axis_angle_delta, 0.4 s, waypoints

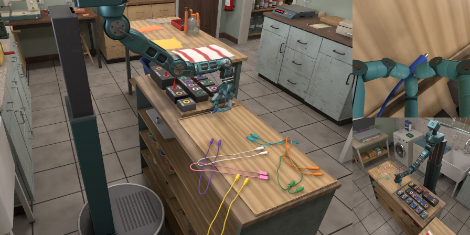R 544 -97 931, -45 -6 -89, -56 79 23, 8, tips 0 -12 136, 12 7 135, -9 5 135. Base. Camera -161 -1193 1717, 33 77 -54, 92 -39 1

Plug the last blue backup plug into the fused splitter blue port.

position: 1.0 1.7 3.8; rotation: -0.74 0.43 0.52 1.9; gripper: 0.0; thumb: 0.0 0.5 -0.3; index: -0.5 -0.3 -0.3; middle: 0.6 -0.4 -0.4
base: 0.0 0.0 0.0
